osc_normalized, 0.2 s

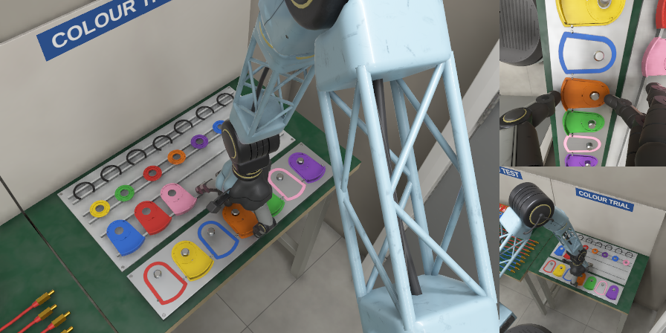R 590 -165 26, 0 0 -100, 99 13 0, 77, tips 0 -51 176, 30 112 166, 0 49 177, -30 112 167. Camera 187 172 951, 44 -38 -81, -58 -81 6

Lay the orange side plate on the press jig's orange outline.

[-0.001, 0.000, -0.015, 0.000, 0.000, 0.000, 0.18, 0.000, 0.000, 0.000, 0.000, 0.000, 0.000, 0.000, 0.000, 0.000, 0.000, 0.000, 0.000]
